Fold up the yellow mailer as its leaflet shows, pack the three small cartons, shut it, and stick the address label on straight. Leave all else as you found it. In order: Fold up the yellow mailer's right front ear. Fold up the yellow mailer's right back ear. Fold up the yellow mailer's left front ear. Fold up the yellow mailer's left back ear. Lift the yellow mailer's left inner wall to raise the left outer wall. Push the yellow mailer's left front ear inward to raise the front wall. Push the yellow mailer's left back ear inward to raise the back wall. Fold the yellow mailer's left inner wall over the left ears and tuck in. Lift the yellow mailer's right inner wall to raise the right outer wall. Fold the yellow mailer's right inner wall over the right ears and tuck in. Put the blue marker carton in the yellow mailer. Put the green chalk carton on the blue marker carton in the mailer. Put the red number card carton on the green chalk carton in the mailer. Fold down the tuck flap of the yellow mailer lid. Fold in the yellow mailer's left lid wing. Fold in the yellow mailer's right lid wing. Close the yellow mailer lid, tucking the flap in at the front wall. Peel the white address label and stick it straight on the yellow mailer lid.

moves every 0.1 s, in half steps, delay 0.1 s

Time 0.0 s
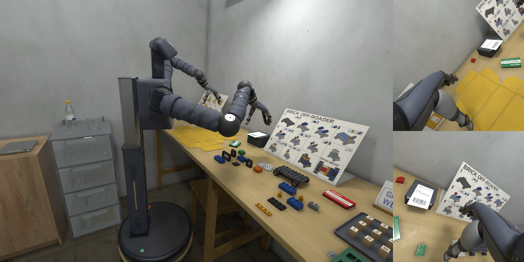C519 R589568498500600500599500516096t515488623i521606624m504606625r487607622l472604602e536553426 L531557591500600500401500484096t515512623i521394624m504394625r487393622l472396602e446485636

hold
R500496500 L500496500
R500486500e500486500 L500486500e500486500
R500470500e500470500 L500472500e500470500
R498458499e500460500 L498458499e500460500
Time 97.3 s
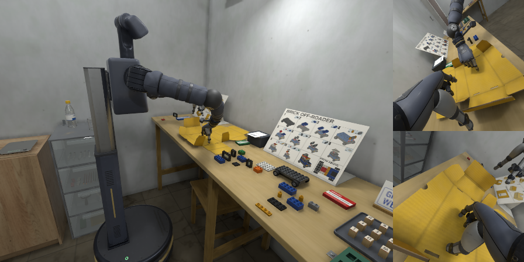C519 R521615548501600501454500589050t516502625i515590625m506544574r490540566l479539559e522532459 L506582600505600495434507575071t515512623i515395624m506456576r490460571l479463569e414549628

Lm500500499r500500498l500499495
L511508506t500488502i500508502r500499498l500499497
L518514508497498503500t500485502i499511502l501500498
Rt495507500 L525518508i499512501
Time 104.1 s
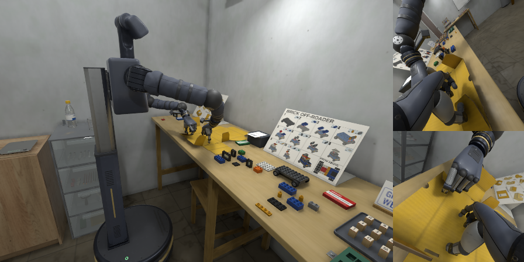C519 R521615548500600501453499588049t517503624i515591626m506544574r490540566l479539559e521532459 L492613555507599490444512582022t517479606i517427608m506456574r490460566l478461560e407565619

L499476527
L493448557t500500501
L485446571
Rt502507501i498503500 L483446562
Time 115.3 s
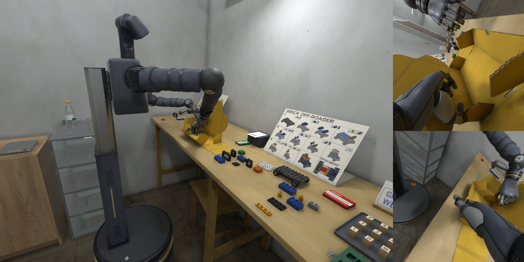C519 R506598506508599485455517588000t564596580i523580605m505584611r487578606l469568591e517509424 L519603581547588508457515589022t517479606i517427608m506456574r490460566l478461560e412562621

R521520513
R545502528
R552496532
R554496533
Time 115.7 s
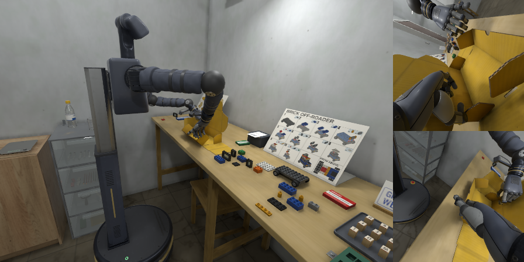C519 R510601509508599485455517588000t564596580i523580605m505584611r487578606l469568591e518512427 L519603581547588508457515589022t517479606i517427608m506456574r490460566l478461560e412562621

R555498531e511502529 Lt511502502
R553502531r500501500e511500531
R553508531
R551512530m499501500
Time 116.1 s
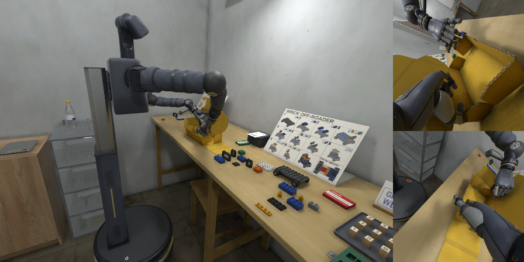C519 R521600515508599486454516588000t564596580i523580605m506583611r487578606l469568591e520512433 L519603581547588508457515589022t517479606i517427608m506456574r490460566l478461560e412562620

R550512526
R547516524
R543520523m499501501
R534524518500500494500 Lt511501502
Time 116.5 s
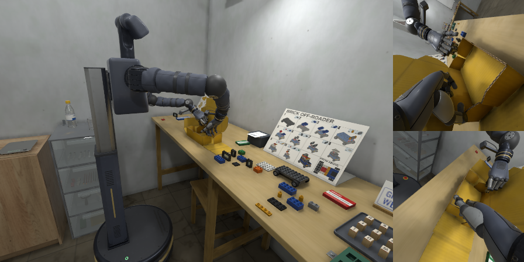C519 R531602520507599486455516588000t564596580i523580605m505584610r487579606l469568591e522516439 L519603581547588508457515589022t517479606i517427608m506456574r490460566l478461560e412562620

R525524515504500487500
R515528507509502480500i500500501e499498496
R506532502513502475500i500500501m501499500e497492484
R499530497510500476500
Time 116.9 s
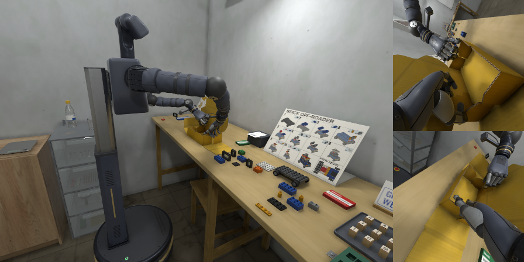C519 R535605523518598492457515589000t564596580i523580604m505584611r487579606l469568591e522518441 L518603581547588508457515589022t517479607i517427608m506456574r490460566l478461560e412562621

R499528496
Ri501501502m499501501
R500526494
Ri502501503
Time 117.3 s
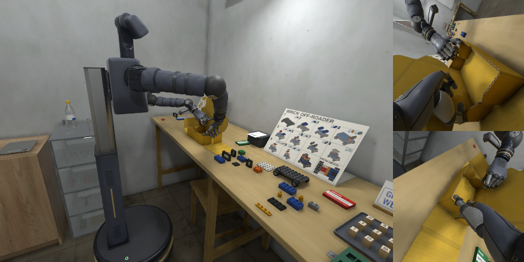C519 R536605524525597498459513590000t564596580i521579604m505583611r487579606l469568591e521516438 L518603581547588508457515589022t517479607i517427608m506456574r490460566l478461560e412562620

Ri502502503 L497520501495498503500
Rm499502501 L494494500493496502500t511502501
Ri503502503 L486470504489494509500
L480452514483492520500t502501500
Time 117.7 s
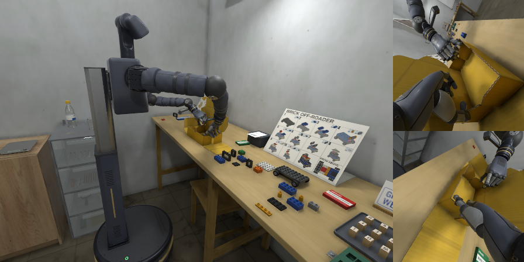C519 R536605524525597498458512590000t564596580i521580604m505583610r487579606l469568591e521517438 L517601581545589507456516588023t526480608i517427608m506456574r490460566l478461560e412561621

L477444524477492530500t492499499
Ri503501502m500503502 L474446527475494538500t491499499
Ri504501502 L471450530476496538500t492499499
L468456538478496533500
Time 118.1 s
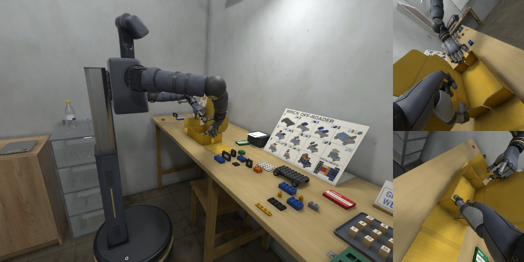C519 R536605524525597498459512590000t564596580i522581606m505583610r487579606l469568591e521517438 L510589585524597494448518583023t519479607i517427608m506456574r490460566l478461560e412556625

Ri503500501 L461466552482498521500
Rm499504502 L453478571489498509500e453476526
L445494581495502503500
Ri503499501m499504503 L447506581498510499500
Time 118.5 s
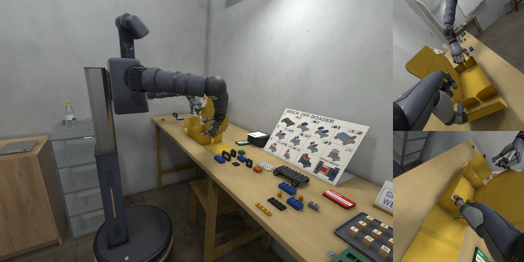C519 R536605524525597499459512590000t564596580i523581606m505583610r487579606l469568591e521517438 L499583597512598484444520580022t517479607i517427608m506456574r490460566l478461560e407550630

Rm499504503 L462508561498510499500
L484506528
Ri503498500
hold
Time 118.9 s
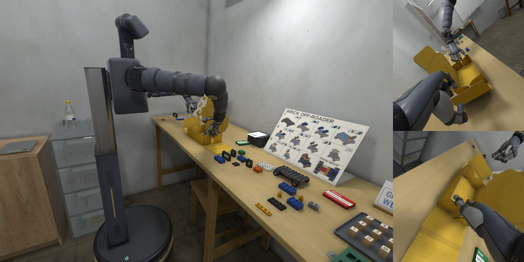C519 R536605524525597498459512590000t564596580i523582606m505583610r487579606l469568591e521517438 L492583607512598482448522583022t517479607i517427608m506456574r490460566l478461560e399548632

Rm498505504
Ri503498501
hold
L503502499
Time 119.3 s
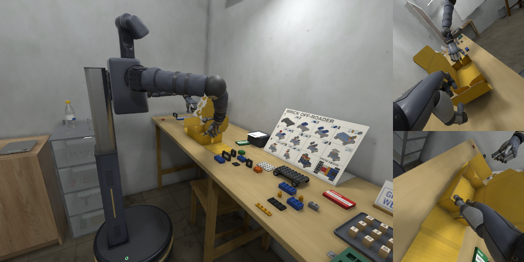C519 R536605524525597498459512590000t564596580i523581605m505583611r487579606l469568591e521517438 L492583607511598482448521583022t517479607i517427608m506456574r490460566l478461560e400548632

Ri503498501
Rm498506504
Ri503497500
hold
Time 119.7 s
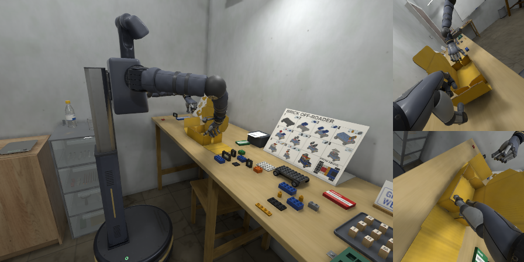C519 R536605524525597499459512590000t564596580i523581605m505583611r487579606l469568591e521517438 L492583606511598482448521583022t517479607i517427608m506456574r490460566l478461560e399548632

hold
Lt501502504i500497506m500500504
Ri503499501 Lt501510513i500486515m499495523r500502512l501502505
Lt502521516i501475516m498472543r499491538l501500525
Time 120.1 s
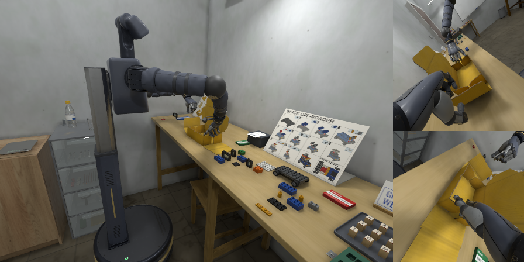C519 R536605524525597499459512590000t564596580i523579604m505584611r487579606l469568591e521517438 L492583606511598482448521583025t517480609i516425612m506457577r490460567l478461560e399548632

Rm497506504 Lt500527512i503473509m498448543r497456553l497476545
Lt499522504i505483502m499449526r498439541l492441538
Ri504499502 Lt498511499i504493499m500468508r499449516l492438516
Lt498505498m500483500r500474501l496462498
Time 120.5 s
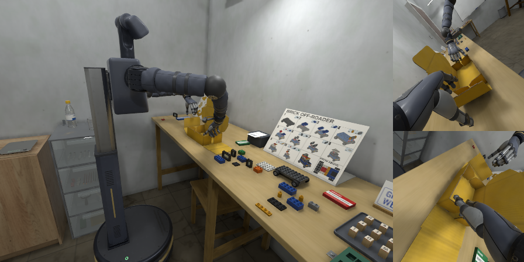C519 R535605524525597499459512590000t564596580i523579604m505584611r487579606l469568591e521517438 L492583606511598482448521583094t517509624i520395624m504405626r487413624l474423609e399548632

Ri504500502m498506503 Lr500487498l500487495
Lt499502500l501496498
Ri503499501
hold
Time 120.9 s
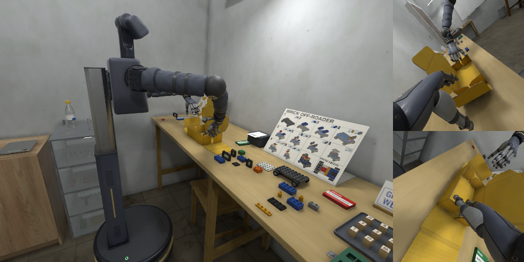C519 R536605524525597499459512590000t564596580i523581606m505585611r487579606l469568591e521517438 L492583606511598482448521583096t515513623i521394624m504394625r487394622l472398603e399548632

L496504513t500487501i500511501m500507500r500507500l500503502
L471512543t500483501i500516501m500513500r500512500l500507504
Ri503498500 L453522564500502500500i500514500m500513500r500512500
L456528561t500488500i500512500m500513500r500512500l500509504
